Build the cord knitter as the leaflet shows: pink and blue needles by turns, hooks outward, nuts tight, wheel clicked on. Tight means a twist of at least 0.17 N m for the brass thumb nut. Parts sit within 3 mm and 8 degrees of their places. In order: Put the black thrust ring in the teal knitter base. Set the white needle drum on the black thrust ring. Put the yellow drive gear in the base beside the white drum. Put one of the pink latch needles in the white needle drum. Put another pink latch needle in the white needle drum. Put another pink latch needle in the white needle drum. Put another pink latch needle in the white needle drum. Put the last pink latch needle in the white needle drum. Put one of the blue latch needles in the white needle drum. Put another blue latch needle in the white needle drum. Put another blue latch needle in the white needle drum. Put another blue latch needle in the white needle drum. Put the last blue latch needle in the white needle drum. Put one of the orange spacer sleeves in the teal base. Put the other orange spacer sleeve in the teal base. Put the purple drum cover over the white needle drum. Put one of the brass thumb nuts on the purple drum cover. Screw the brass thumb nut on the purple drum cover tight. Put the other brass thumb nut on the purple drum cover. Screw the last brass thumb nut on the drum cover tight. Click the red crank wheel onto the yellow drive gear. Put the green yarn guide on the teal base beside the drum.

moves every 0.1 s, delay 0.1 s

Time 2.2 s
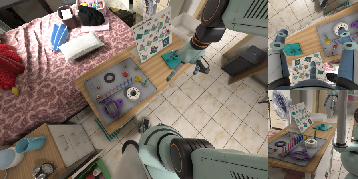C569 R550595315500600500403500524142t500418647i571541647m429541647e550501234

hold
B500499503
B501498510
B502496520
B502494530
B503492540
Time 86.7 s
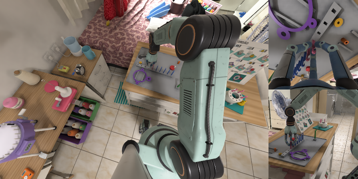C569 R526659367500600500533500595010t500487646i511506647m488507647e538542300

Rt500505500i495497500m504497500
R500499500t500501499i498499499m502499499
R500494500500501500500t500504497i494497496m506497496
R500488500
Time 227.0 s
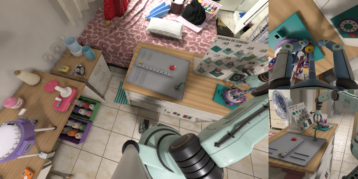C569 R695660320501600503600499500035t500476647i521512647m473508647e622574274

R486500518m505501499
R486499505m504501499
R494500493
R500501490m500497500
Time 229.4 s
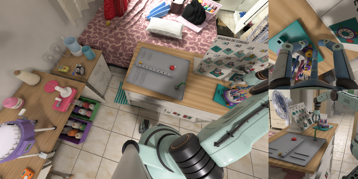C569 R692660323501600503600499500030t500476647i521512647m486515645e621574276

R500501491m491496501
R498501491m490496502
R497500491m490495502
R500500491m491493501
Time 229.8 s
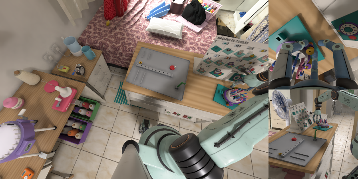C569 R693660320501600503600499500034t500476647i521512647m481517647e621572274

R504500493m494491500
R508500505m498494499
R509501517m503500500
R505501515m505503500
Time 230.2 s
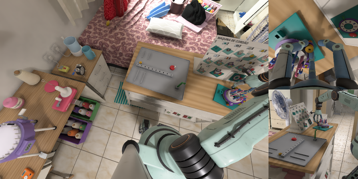C569 R695660320501600503600499500035t500476647i521512647m473509647e622574274

Rm505501500
Rm503502500
hold
R499500501
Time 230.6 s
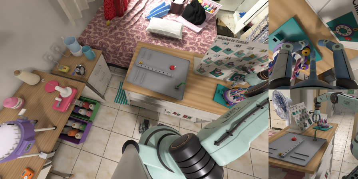C569 R696660323501600503600499500033t500476647i521512647m478512647e623580275

R492500508
R485500513
R487500505
R494500493
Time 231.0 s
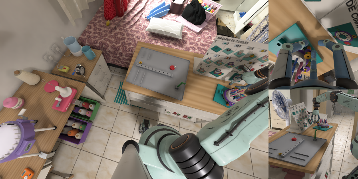C569 R692660326501600503600499500033t500476647i521512647m480515647e621577277

R500500489
R503500492m496497500
R504501494m494496500
R503501493
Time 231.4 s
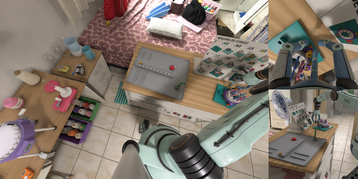C569 R692660323501600503600499500032t500476647i521512647m484516646e621573276

R502501492m493495501
R500500491m492495501
R498500491m491494502
R497500492m492493501
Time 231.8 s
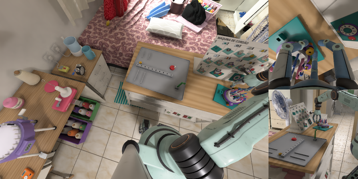C569 R693660320501600503600499500034t500476647i521512647m481517646e621573275

R500500492m494491501
R505500494m496490499
R509500506m500493499
R507501518m504501499
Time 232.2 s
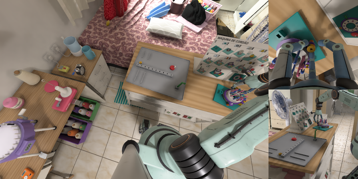C569 R694660318501600503600499500035t500476647i521512647m473508647e622571274

R496501522m504502500
R486500518m506503499
R486499505m505501499
R493500493m504498499
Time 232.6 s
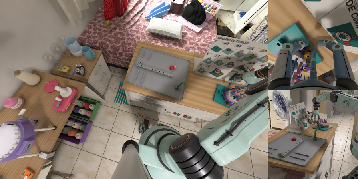C569 R691660326501600503600499500034t500476647i521512647m478514647e621577277

R501501490
R504501492m498497501
R505500492m494499502
R504500492m492499502
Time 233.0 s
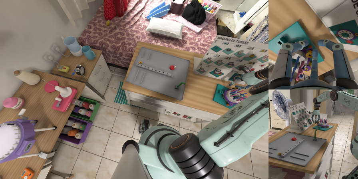C569 R692660324501600503600499500029t500476647i521512647m487514645e621574276

R502501491m491499502
R500501491m491497502
R498500492m491496502
R497500492m491494501
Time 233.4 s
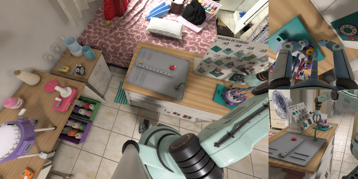C569 R693660320501600503600499500033t500476647i521512647m482518647e621572275

R501500491m493493500
R505501493m495491499
R509500506m500495499
R507501518m504500500
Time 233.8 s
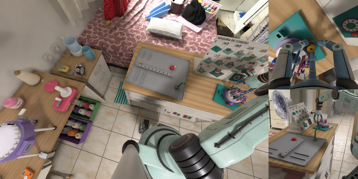C569 R694660318501600503600499500035t500476647i521512647m474510647e622571274

R496501522m505502500
R486500518
R487499505m503500499
R494500493
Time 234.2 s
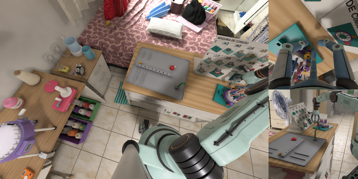C569 R691660326501600503600499500034t500476647i521512647m479515647e621578277

R500501489
R503501492m496497501
R504501493m492495502
R504501492m490495502
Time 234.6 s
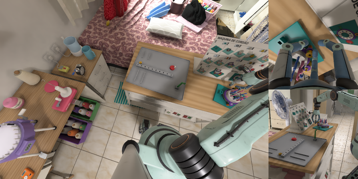C569 R692660324501600503600499500030t500476647i521512647m486515645e621573276

R502501491m489495502
R500500491m491497502
R498500491m491496502
R497500492m492495501
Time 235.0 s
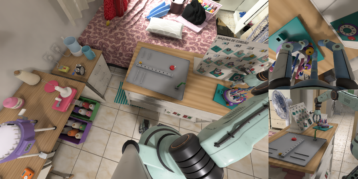C569 R693660321501600503600499500034t500476647i521512647m481517647e621573275

R500500491m494492500
R505501493m496491499
R509500506m501495499
R507501518m503500500
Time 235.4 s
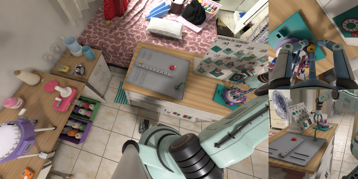C569 R694660318501600503600499500035t500476647i521512647m473509647e622571274

R496501522m505503500
R486500518m505501499
R487499505m504500499
R493499493m503498499
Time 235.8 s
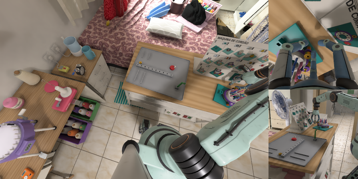C569 R692660326501600503600499500034t500476647i521512647m479515647e621578277

R500501489
R504501492m497498501
R505501493m493498502
R504501492m491499502
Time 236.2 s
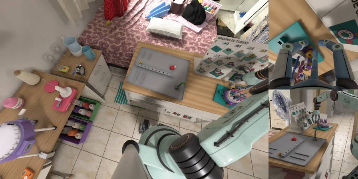C569 R692660323501600503600499500029t500476647i521512647m487515645e621573276

R502501491m490498502
R500501492m490497502
R498500492m490496502
R497500492m491494501
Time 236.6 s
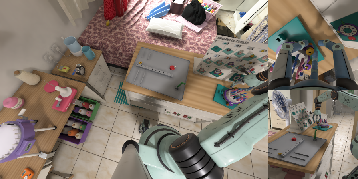C569 R693660321501600503600499500034t500476647i521512647m482518646e621573275

R501500491m493492500
R505500493m495490499
R509500505m500495499
R509501517m504500500
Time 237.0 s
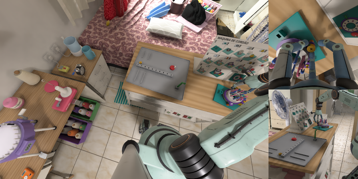C569 R694660318501600503600499500036t500476647i521512647m472509647e622571274

R505501515m506503500
Rm505503500
hold
hold
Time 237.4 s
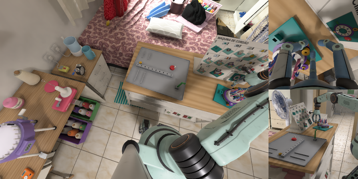C569 R696660323501600503600499500033t500476647i521512647m478512647e623581275

R492500508
R484500513
R486500506
R493500493
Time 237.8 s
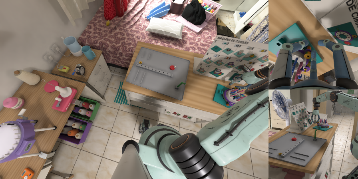C569 R692660326501600503600499500033t500476647i521512647m479515647e621577277

R500501490
R503501492m496496501
R504501493m495496501
R504501492m493496501
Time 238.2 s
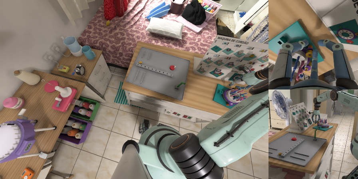C569 R692660323501600503600499500031t500476647i521512647m485516646e621573276

R502500492m492496501
R500500492m492495501
R498500492m492494501
R497500492
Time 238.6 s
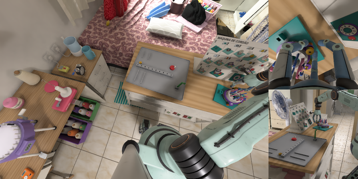C569 R693660321501600503600499500034t500476647i521512647m481517646e621573275

R500500491m494491500
R505501493m496490499
R509500506m499494499
R507501519m504501500
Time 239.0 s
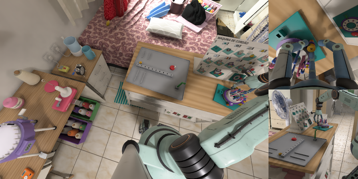C569 R694660318501600503600499500035t500476647i521512647m473508647e622571274

R496501522m505504500
R486500518m505501500
R486499506m504501499
R493500493m503498499
